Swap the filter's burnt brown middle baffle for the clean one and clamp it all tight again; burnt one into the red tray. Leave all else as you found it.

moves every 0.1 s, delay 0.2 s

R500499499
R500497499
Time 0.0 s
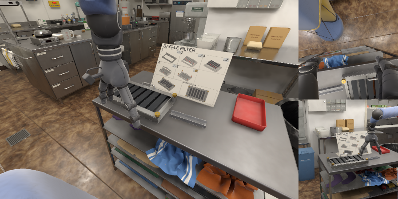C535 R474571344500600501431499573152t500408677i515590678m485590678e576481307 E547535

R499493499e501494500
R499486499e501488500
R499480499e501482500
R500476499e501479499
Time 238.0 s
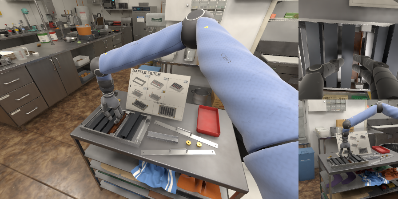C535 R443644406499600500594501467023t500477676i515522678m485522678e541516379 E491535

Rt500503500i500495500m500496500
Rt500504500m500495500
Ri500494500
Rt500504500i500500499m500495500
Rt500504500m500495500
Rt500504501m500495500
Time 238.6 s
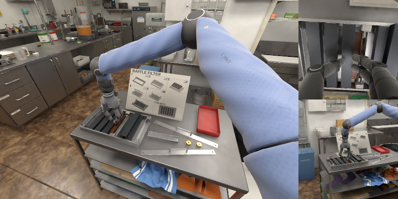C535 R443644406499600500594501467017t500479676i515519679m485519678e541516380 E491535

Rt500499500i500501500m500494499
Rm500493499
Rm500493499
hold
Rm500494499
Rm500493499
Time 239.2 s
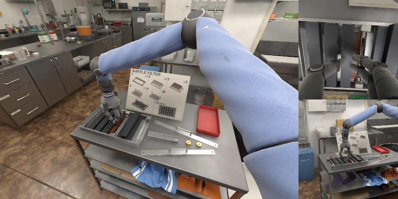C535 R443644406500600499594500467016t500479677i515520678m485514679e541516380 E491535

hold
Rm500498499
Rt500506498i500497499m500495498
Rt500511496i500493498m500491496
Rt500514495i500490497m500487495
Rm500487495
hold
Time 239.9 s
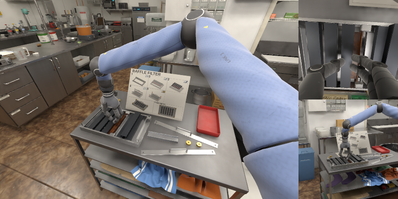C535 R443644406500600499594500467013t500479676i515516677m485515678e541516380 E491535

hold
R499498499
R499493499
R499488499
R499483499
R498482499
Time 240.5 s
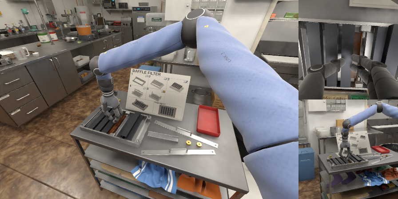C535 R443642406500600500595500467013t500480676i515516677m485515679e541515379 E491535

R496483500e495492497
R489488503e487495497
R482493506e480499497
R475497509
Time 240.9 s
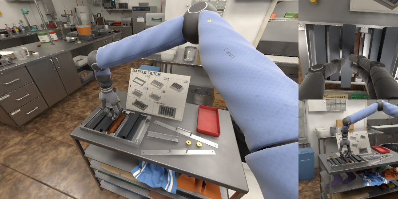C535 R442636407500600500594500467009t500481676i515510675m485517679e541511378 E491535

R471498511
R472500510
R476502508501499500500
R484506506
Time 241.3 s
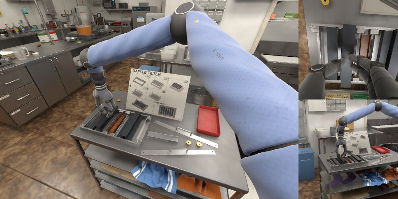C535 R431635411500600499594500467009t500481676i515510675m485517679e528512376 E491535

R490509503
R496508501
R499504500
R500501499
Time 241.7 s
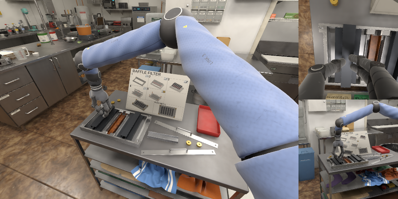C535 R426639413500600500595500468009t500481676i515510675m485517679e523515376 E491535

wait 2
Rt500510496i500502500m500487495
Rt500504498i500506502m500495497
Rt500497500i500511503m500503498
Rt500495501i500511503m500506499
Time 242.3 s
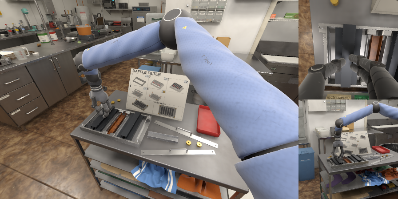C535 R426639414500600500595500468010t500481676i515511675m485517679e523515376 E491535

Rt500494501m500507500
Ri500508502m500505500
Rt500499500m500502500
Ri500501501
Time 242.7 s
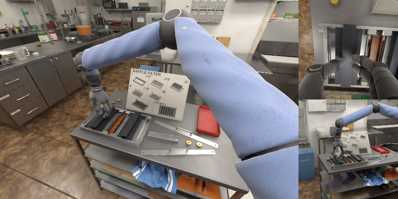C535 R426639413500600500595500468022t500477677i515520677m485522678e523516376 E491535

hold
Ri500499500
R500495498
R501489498
R508487497
R519489494
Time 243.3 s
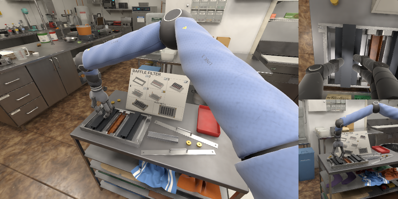C535 R426638413500600500595500468024t500476677i515523678m485523678e524514376 E491535

R531494491
R540497489
R541503488
R535509490
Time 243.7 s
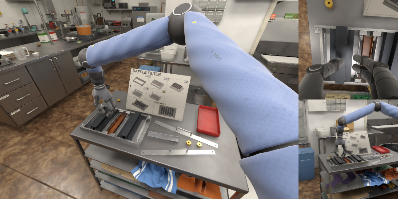C535 R436635411500600501595500468024t500476677i515523678m485523678e536511377 E491535

R522514493
R511514496499501499500
R503510497
R500506498
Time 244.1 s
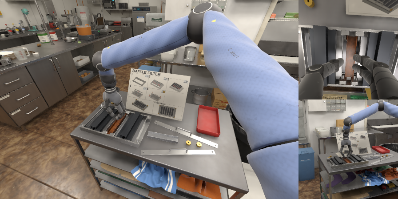C535 R448639408499600500595501468024t500476677i515523678m485523678e546513379 E491535

R500502499
hold
hold
R499499499
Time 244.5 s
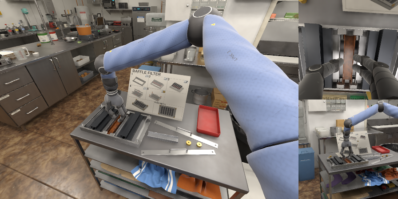C535 R449642407500600500594500467024t500476677i515523678m485523678e546514379 E491535

hold
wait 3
R499503494
R499507489e499504501
R499510489e499504501
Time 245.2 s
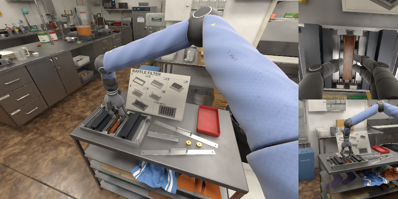C535 R449642407500600500594500467024t500476677i515523678m485523678e546515379 E491535

R499509493e499507502
R499507496
R499504498
hold
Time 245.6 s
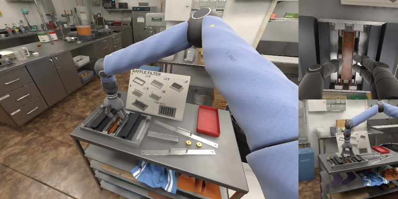C535 R449646404500600500594500467024t500476677i515523678m485523678e546516380 E491535

Rt500499500
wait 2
Rt500504500i500495500m500495500
hold
Ri500495500m500495500
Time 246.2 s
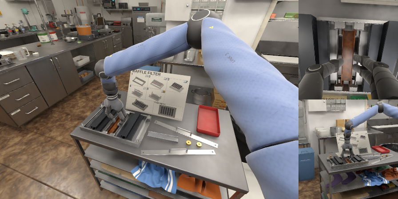C535 R448647404500600500594500467023t500477676i515522678m485522678e546516380 E491535

Rt500504500i500500499m500501500
Rt500504501
hold
Rt500504500
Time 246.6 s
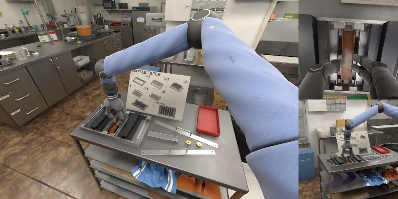C535 R448646404500600500594500467017t500481676i515520678m485521678e546516380 E491535

Rt500505500
Rt500501500m500499500
Rt500505498i500497499m500495499
Rt500510496i500493498m500491497
Rt500514494i500490497m500489496
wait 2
R500497499
R500492499
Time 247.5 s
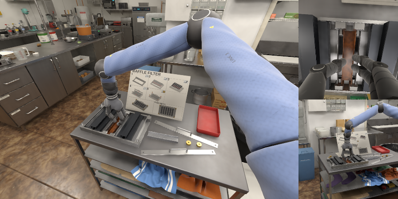C535 R448646404500600500594501467013t500484677i515520677m485520678e546516380 E491535

R500486498
R500483498
R500481498
R499481499
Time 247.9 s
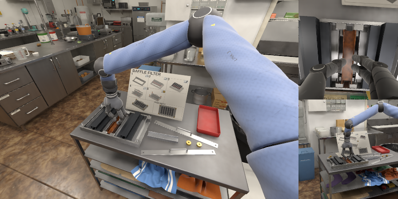C535 R449642404500600500594500467013t500484677i515520678m485520678e547513379 E491535

R500482499
R502483498
R505482497
R509482495
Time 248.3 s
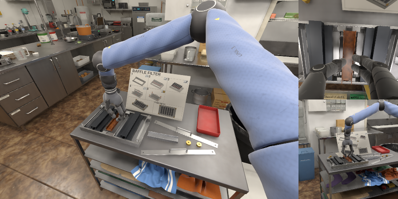C535 R449635404500600500594500467013t500484677i515520678m485520678e548509378 E491535

R514484493
R519488490
R526492488e527494498
R532495486e532494497
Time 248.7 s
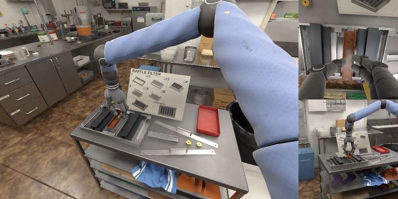C535 R454630402500600500594500467013t500484677i515520678m485520678e552506377 E491535

R535498485e535496497
R536499484e536498497
R536499485e536499496
R536498484e536500495
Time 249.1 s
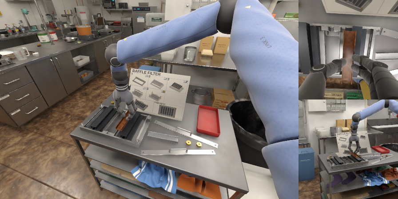C535 R469628396500600501594501467013t500484677i515520678m485520678e569503375 E491535

R536499484e536500494
R535499485e535501494
R536499485e536501493
R536498485499501500500e536501491
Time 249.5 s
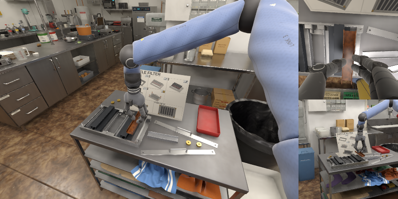C535 R484628390500600501594501467013t500484677i515520678m485520678e584502372 E491535

R536498484e537501489
R535499484e536502489
R536499484
R536499485
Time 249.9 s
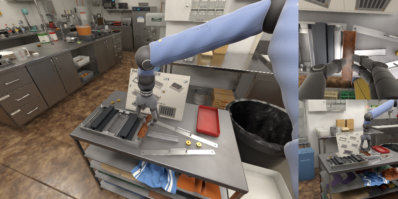C535 R498628385499600500594501467013t500484677i515520678m485520678e596501369 E491535

R537499487
R537498490
R538498493e536503482
R537499497e535503482
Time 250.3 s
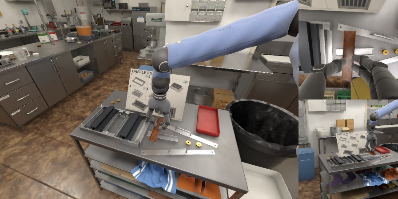C535 R513629380499600500594501467013t500484677i515520678m485520678e611503363 E491535

R538499502e535505481
R538498506
R537499510
R535498513
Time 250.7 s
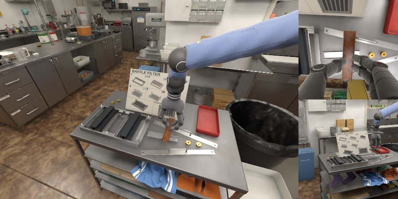C535 R532628380499600500594501467013t500484677i515520678m485520678e630505353 E491535

R535498515500501499500e526507483
R534498516e525506483
R534498517e523507484
R534499516e523507484
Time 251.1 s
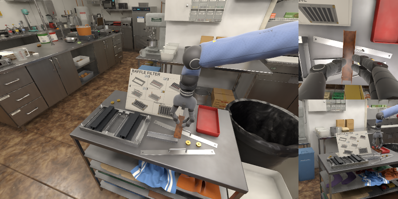C535 R547628386499600500594501466013t500484677i515520678m485520678e641507346 E491535

R535499517
R534498517
R534498516
R534498516e517507486
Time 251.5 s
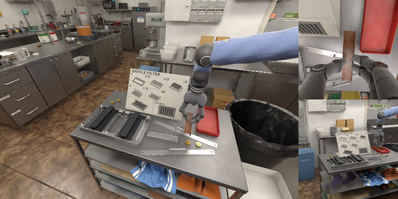C535 R561628394500600499594500466013t500484677i515520678m485520678e649511339 E491535

R534498516e516506486
R534498517e515507487
R534499517e514509489
R534499517e513507489
